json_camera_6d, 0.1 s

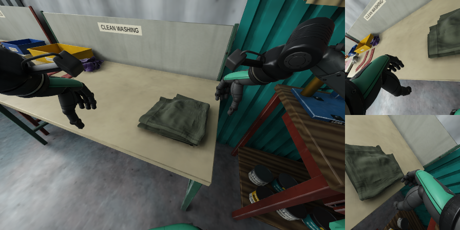R 178 -38 393, -3 73 68, -15 -67 72, 65, tips 15 7 124, 21 87 125, 4 87 125, -12 87 122, -28 90 109. L -252 -3 335, -3 73 68, 14 68 -72, 65, tips 15 -7 124, 21 -87 125, 4 -87 125, -13 -87 122, -28 -89 109. Base. Head -9 32. Camera 1234, 3 -73 -68
{"right": {"position": [0.178, -0.038, 0.393], "rotation": [-0.988, 0.078, -0.132, -0.150, -0.674, 0.723], "gripper": 0.065, "thumb": [0.015, 0.007, 0.124], "index": [0.021, 0.087, 0.125], "middle": [0.004, 0.087, 0.125], "ring": [-0.012, 0.087, 0.122], "little": [-0.028, 0.090, 0.109]}, "left": {"position": [-0.252, -0.003, 0.335], "rotation": [0.990, -0.071, 0.123, 0.138, 0.677, -0.723], "gripper": 0.065, "thumb": [0.015, -0.007, 0.124], "index": [0.021, -0.087, 0.125], "middle": [0.004, -0.087, 0.125], "ring": [-0.013, -0.087, 0.122], "little": [-0.028, -0.089, 0.109]}, "base": [0.000, 0.000, 0.000], "head": [-0.151, 0.550]}

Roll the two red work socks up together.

{"right": {"position": [0.178, -0.039, 0.393], "rotation": [-0.988, 0.078, -0.132, -0.150, -0.674, 0.723], "gripper": 0.065, "thumb": [0.015, 0.007, 0.124], "index": [0.021, 0.087, 0.125], "middle": [0.004, 0.087, 0.125], "ring": [-0.012, 0.087, 0.122], "little": [-0.028, 0.090, 0.109]}, "left": {"position": [-0.252, -0.003, 0.335], "rotation": [0.990, -0.071, 0.123, 0.138, 0.677, -0.723], "gripper": 0.064, "thumb": [0.015, -0.007, 0.124], "index": [0.021, -0.087, 0.125], "middle": [0.004, -0.087, 0.125], "ring": [-0.013, -0.088, 0.122], "little": [-0.028, -0.089, 0.109]}, "base": [0.004, 0.008, -0.004], "head": [-0.152, 0.550]}
